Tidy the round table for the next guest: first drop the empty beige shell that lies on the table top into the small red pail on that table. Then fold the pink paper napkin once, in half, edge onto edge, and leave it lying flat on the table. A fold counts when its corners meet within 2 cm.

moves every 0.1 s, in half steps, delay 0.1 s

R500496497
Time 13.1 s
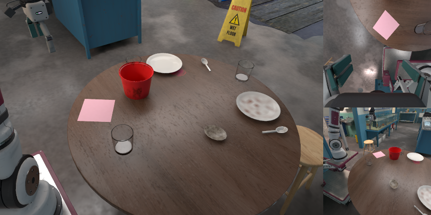C543 R406606438500600499562499422120e416533351

R512500495500502500500
R535506490500508500500
R561512487500514500500
R585518484500518500497
R598522482501520498500
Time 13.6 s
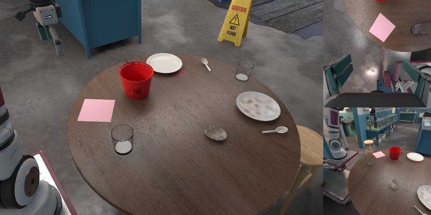C543 R416609436500600499556499417118e417533350

R606522481501524498500
R604522481500522500500
R604524481500522500497
R606524481501524498500
R604522481501522498500
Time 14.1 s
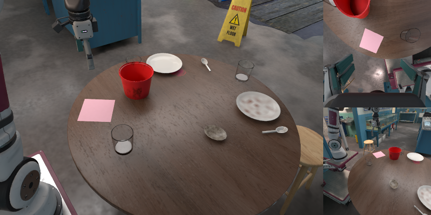C543 R445616431499600499537500407114e423532349

R605524480501522498500
R604524481498522499497
R604522481498524499500
R604524481501524498500
R604522481501522498500
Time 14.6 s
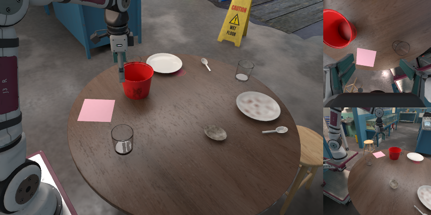C543 R474624426500600499516499401111e431535354

R604522481501522498500
R609526481501524498500
R606524481501524498496
R602522483500522500500
R604524481500522500497
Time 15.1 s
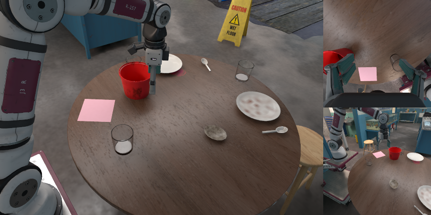C543 R505632421499600500492500400107e445542363

R604524481501522498500
R604524481500522497500
R604524481501524498500
R604524481501524498497
R604522481501522498500
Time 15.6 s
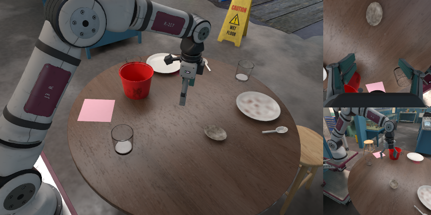C543 R531639416500600500473500404104e459551369

R604526481501522498500
R599528483501522498500
R594534483501520498500
R576548486501516498500
R550564491501512498500
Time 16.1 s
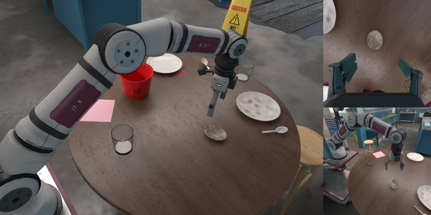C543 R560650411500600500453500412103e482573373

R525564495
R508554497
R500530500
hold
R497496500
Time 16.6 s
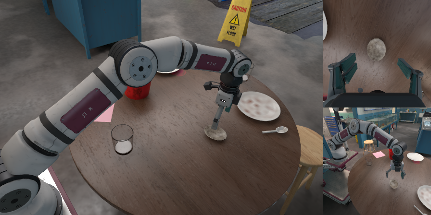C543 R564662410500600500451500413103e486579374

hold
R498496499
hold
hold
R497492497
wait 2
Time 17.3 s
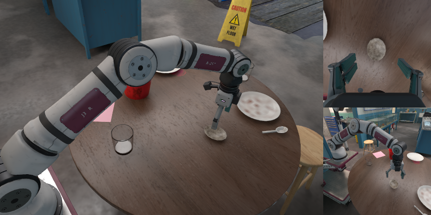C543 R563661410500600500451501413103e486579374

hold
R500510500500500500497
R500524500500502500497
R500538500
R502542501500500500500
R502546501
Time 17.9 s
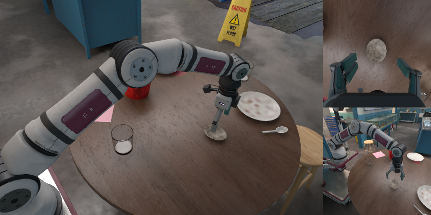C543 R563668411500600500450500413100e487582375

R503544500
R501534498
R500522500
R498508499
R498500499
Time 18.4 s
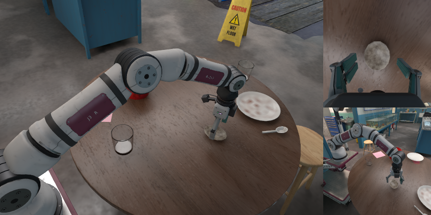C543 R564678411500600500450500413100e489586376

hold
hold
R498508499
R501520498
R501524498
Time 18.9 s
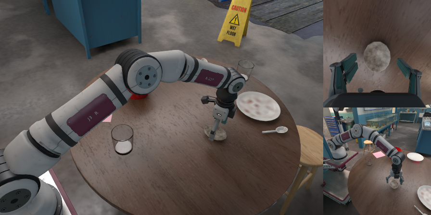C543 R564681411500600500451500413100e490588376

R501520498
R498510499
hold
hold
R498496499500500500481
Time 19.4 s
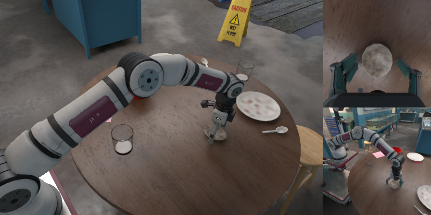C543 R564684411500600500451500413100e490589377

hold
hold
hold
R498496499500500500482
hold
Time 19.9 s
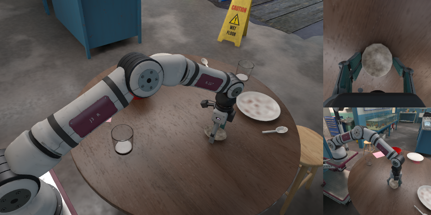C543 R564684411500600500451500413078e490589377

hold
hold
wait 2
R498476499
R498450499
R500420500
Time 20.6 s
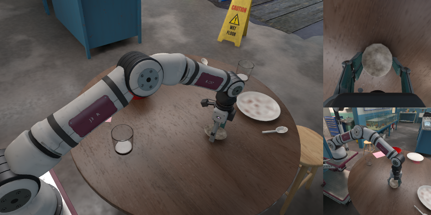C543 R564679411500600500451500413073e489587376

R500404500
R492394503500498500500
R481398510
R462406525500496500500
R442428542500492500500
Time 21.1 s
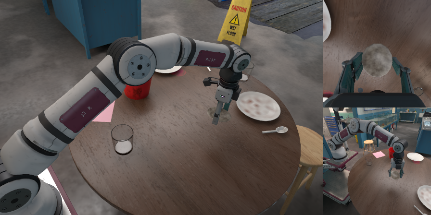C543 R560654414500600500452500412073e483576374

R424454554500488500500
R418476558499488502500e444470525
R415490561500488500500e444476531
R411494563500488500500
R412492562500488500500
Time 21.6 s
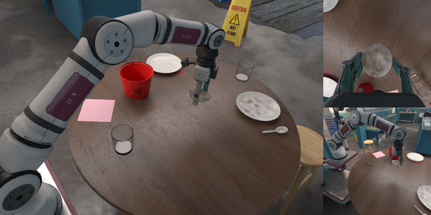C543 R541648429500600500461500408073e471568379

R415492561500488500500
R412490562499486502500
R412492562499486502500
R412492562502488501500
R415492559502488501500
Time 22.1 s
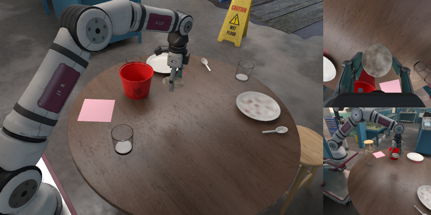C543 R518647446500600499473500404073e458564385

R414492560500488500500
R412492562500488500500
R416492560502488501500
R415492561502488501500
R419494557500488500500
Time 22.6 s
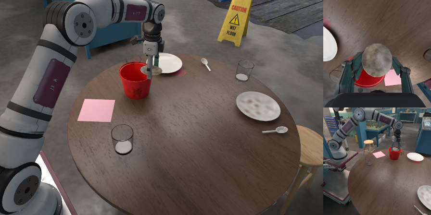C543 R495646463500600500484500401073e448565391

R422492554500488500500
R442492540501492498500
R459494528502494501500
R480496514
hold
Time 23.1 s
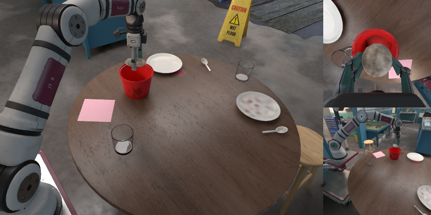C543 R479645475500600500492500400073e441569397

hold
hold
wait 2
R502494494
hold
hold
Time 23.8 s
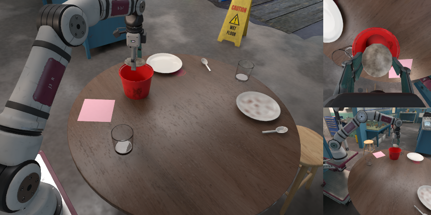C543 R479645475500600500492500400073e441569397

hold
R500510497
R501526498
R500538500
R502542501501500498500
R503546500
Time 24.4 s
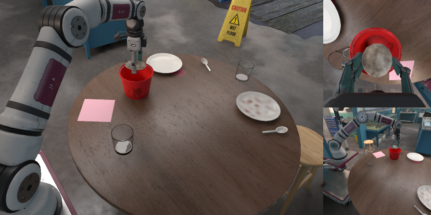C543 R479651475499600500492500400073e441570398

R501544498
R501534498
R501524498500500500511
R501510498
hold
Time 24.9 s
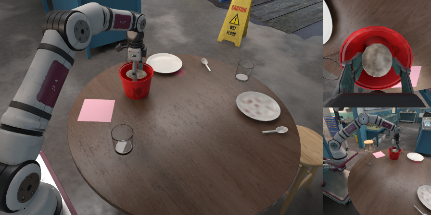C543 R480663476500600500492500400081e442574401

hold
hold
R500496497
hold
hold
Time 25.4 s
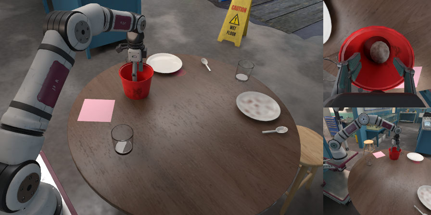C543 R480663476500600500492500400084e442574401

hold
hold
hold
R498496499
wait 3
R498472499
R497446497500500500497
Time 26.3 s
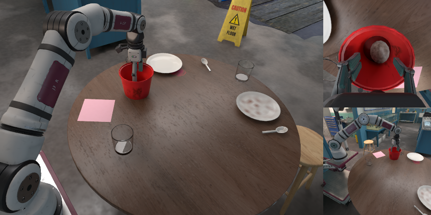C543 R480662476500600500492500400084e442574401

R489424488
R476420476500498500488
R448446460
R424484442500496500489
R413506432
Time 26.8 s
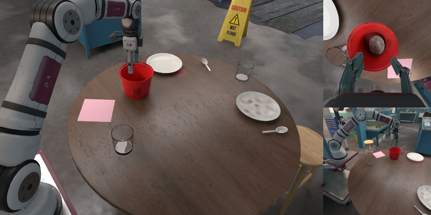C543 R471647470500600501493501400068e434560391

R411510428500496500489
R413512430499494502500
R413512432497496500490
R414514434498496499500
R420520436500496500495
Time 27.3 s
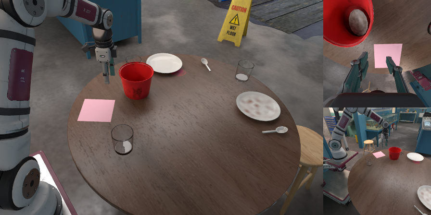C543 R450651454500600500497500400042e424548380

R435538446
R453554462499498502500
R476554482
R492540493
R500520497
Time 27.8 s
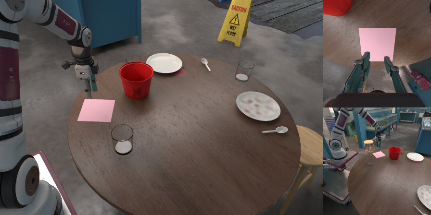C543 R435663442500600500499500400037e418545376

R500504497
hold
hold
R505512497500500500488
R510528498
